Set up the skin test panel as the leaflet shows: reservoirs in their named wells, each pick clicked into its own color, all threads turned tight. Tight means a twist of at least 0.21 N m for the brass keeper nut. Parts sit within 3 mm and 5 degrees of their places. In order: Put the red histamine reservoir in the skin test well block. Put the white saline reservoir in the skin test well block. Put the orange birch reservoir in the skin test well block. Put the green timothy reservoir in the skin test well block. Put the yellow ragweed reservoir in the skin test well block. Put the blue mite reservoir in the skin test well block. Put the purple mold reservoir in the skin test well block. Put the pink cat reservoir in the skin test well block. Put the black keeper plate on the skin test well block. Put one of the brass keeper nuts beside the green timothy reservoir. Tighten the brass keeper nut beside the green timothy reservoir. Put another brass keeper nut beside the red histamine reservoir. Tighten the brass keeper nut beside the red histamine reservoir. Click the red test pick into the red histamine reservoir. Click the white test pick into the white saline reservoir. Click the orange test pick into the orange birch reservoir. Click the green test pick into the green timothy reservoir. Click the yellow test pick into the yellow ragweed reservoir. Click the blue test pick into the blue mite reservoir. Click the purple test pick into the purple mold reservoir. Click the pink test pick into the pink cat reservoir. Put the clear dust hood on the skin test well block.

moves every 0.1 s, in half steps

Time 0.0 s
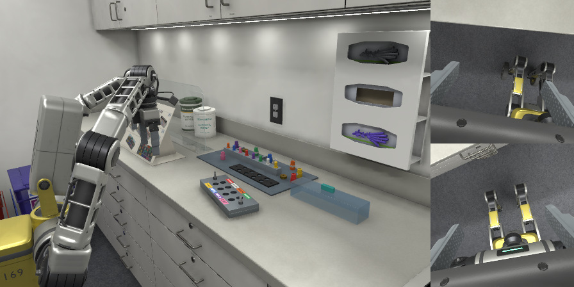C518 R448585501500600500545500411110e431565440 L420594582500600500546500411110e359573565

hold
R500496500 L500496500
R500488500e500490500 L500488500e500490500
R500480500e501476498 L500478500e499476502
R500468500e501464498 L500470500e499466502
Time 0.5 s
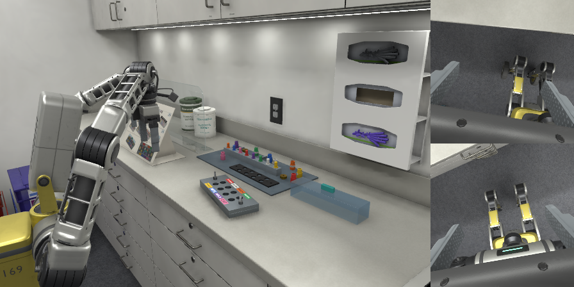C518 R448582501500600500545500411110e431562440 L420591582500600500546500411110e359571565

R500458500e500460500 L500460500e500460500
R500450500e497458505 L500450500e504456497
R500450500e486456508 L500448500e505456496
R500452500e480454507 L500452500e505456496
R500456500e489456503 L500458500e501458498
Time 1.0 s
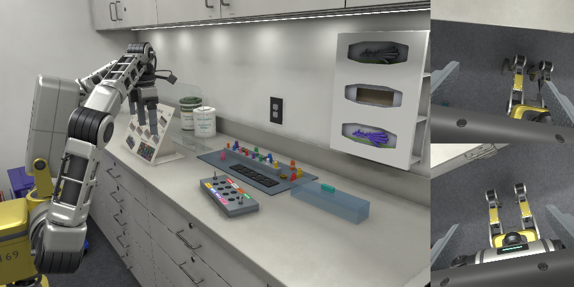C518 R448569501500600500546500411110e428551442 L420579582500600500546500411110e360559565

R500458500e498458499 L500460500e500458500
R500458500e498458499 L500458500e500458500
R500462500e508460498 L500460500e499460502
R500460500e503460499 L500460500e499460502
R502458501e495458502 L500460500e500458500
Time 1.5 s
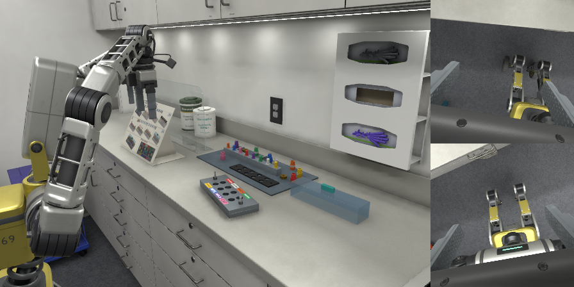C518 R448558501500600500545500411110e429539442 L420567582500600500546500411110e360548565

R500458500e495458502 L500458500e501458498
R498462499e506460497 L500460500e499460502
R500462500e509460496 L500462500e499460502
R502458501e500458500 L500460500e500458500
R500456500e495458502 L500456500e500458500
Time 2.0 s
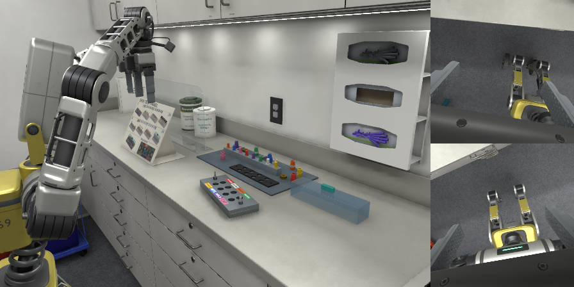C518 R448547501500600500545500411110e429528442 L420556582500600500546500411110e360536565

R498460499e503458499 L500458500e500458500
R500460500e500458500 L500458500e500458500
R502458501e500458500 L500458500e500458500
R500462500e516462495 L500464500e496460503
R500472500e518462487 L500474500e493464505
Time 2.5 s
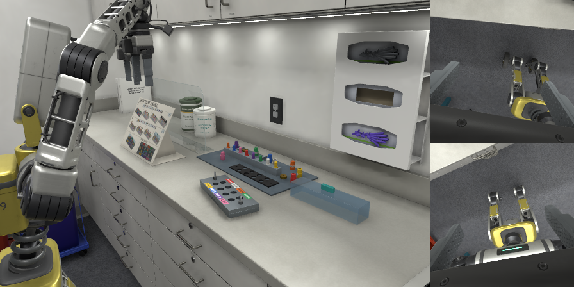C518 R448535501500600500546500411110e430517441 L420544582500600500546500411110e359525565

R500486500e507474492 L500484500e495478504
R500494500 L500494500
hold
hold
hold
hold
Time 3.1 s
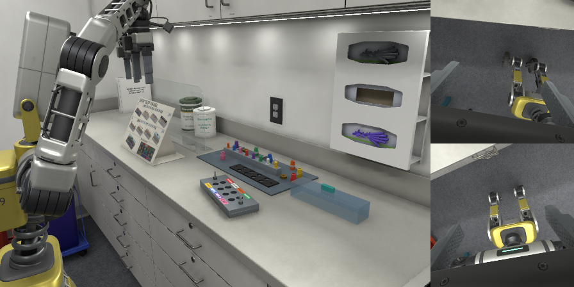C518 R448533501500600500545500411110e431513440 L420543582500600500546500411110e359522566

E504503
E524518
E552540
E576559
E580562
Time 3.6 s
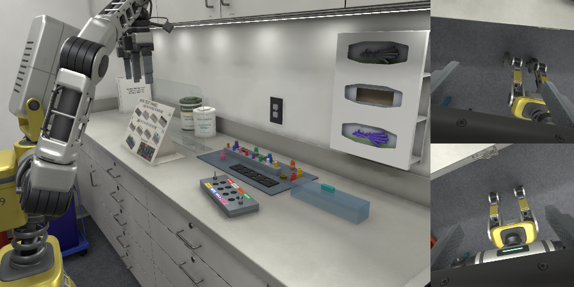C518 R448533501500600500545500411110e431513440 L420543582500600500546500411110e359522566

E562548
hold
hold
hold
hold
hold
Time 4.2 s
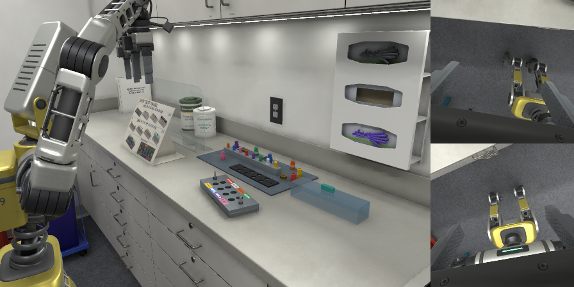C518 R448533501500600500545500411110e431513440 L420543582500600500546500411110e359522566

hold
R500500500500500500460
R505506493500500500460
R512514486500500500460e517500476
R523526471500500500470e536504458
R536538458e553512442
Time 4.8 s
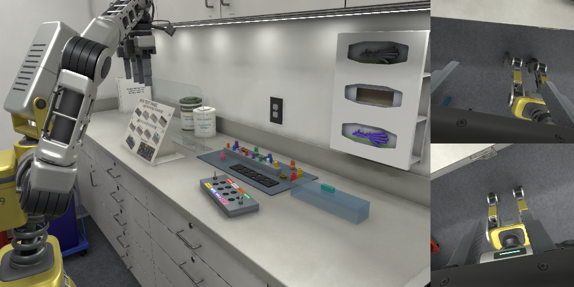C518 R450537498500600500545500411046e435514435 L420543582500600500546500411110e359522566

R546546448e564522433
R549552443e557526431
R547552444e541522433
R544548449e529520441
R536538458e521518453
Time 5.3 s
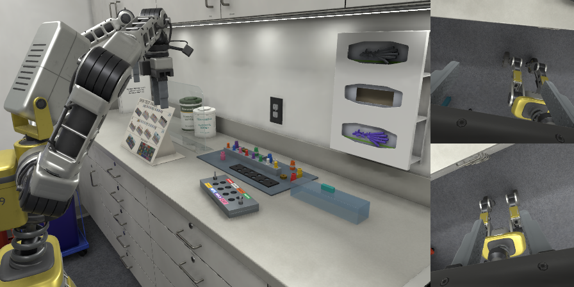C518 R463550483500600500545500411046e448520417 L420543582500600500546500411110e359522566

R528530467e515516465
R518520478e510510477
R512512486
R505506493
R502502499
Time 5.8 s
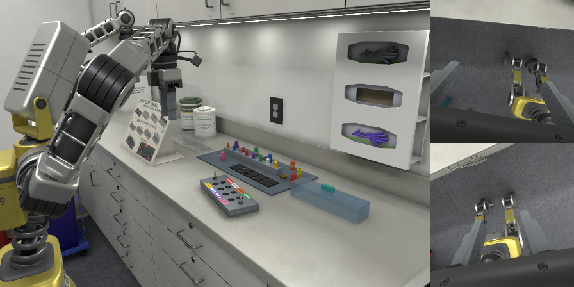C518 R468555478500600500545500411046e451522411 L420543582500600500546500411110e359522566

hold
hold
hold
B500500505
B500500513
B500500522
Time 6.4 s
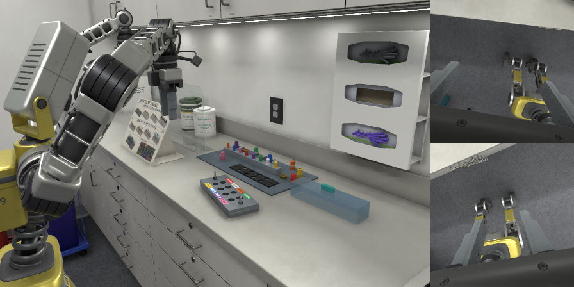C518 R467555480500600500548500412046e452522412 L417543583500600500548500412110e357522565

L498500501 B500500531
R500500503 L498500501 B500500540
B500500548
L498500501 B500500555
B500500561
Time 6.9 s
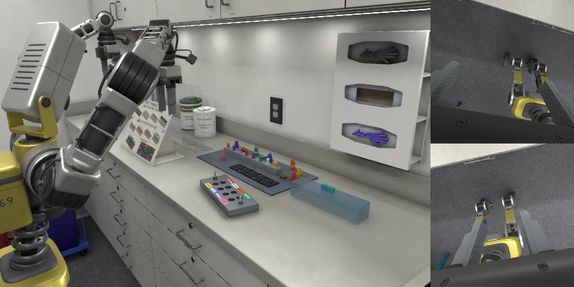C518 R464555495500600500561500420046e459522426 L399543589500600500561500421110e341522562

B500500567
R500500500500498500500 L498500501 B500500572
B500500575
R498500501 B500500578
B500500580
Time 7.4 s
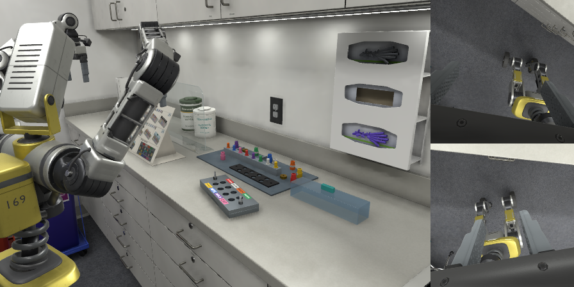C518 R450555522500600500582500443046e466522453 L359543592500600500582500443110e315522550

B500500581
B500500580
B500500579
B500500576
B500500572
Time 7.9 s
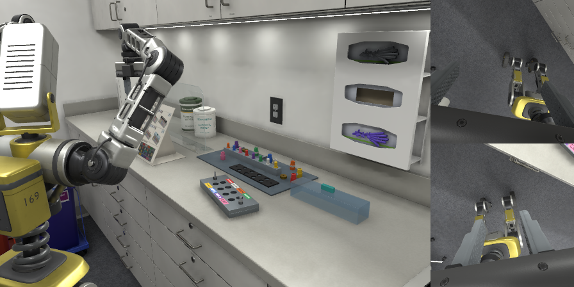C518 R430555544500600500595500470046e466522482 L322543583500600500595500470110e292522530

B500500568
B500500563
B500500556
B500500548
R502500501 L502500501 B500500541
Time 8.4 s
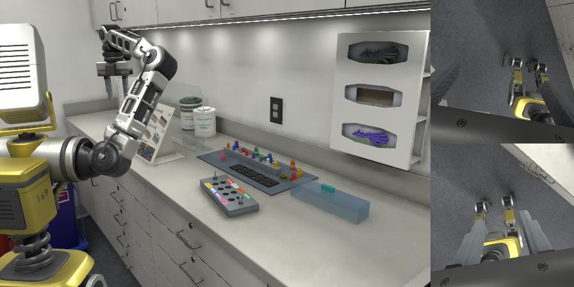C518 R412555555500600500600500492046e460522504 L298543570500600500600500491110e280522511

B500500533
R503500499 L502500501 B500500524
B500500515
R503500499500502500500 L504500502
B507500501
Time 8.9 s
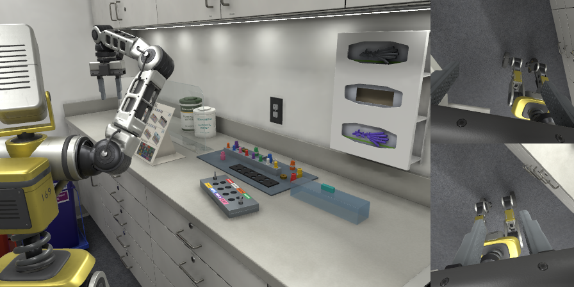C518 R406555557500600500600500497046e457522511 L292543566500600500600500497110e277522504

B520500499
B534500500
B546500500
B554500500
B559500500
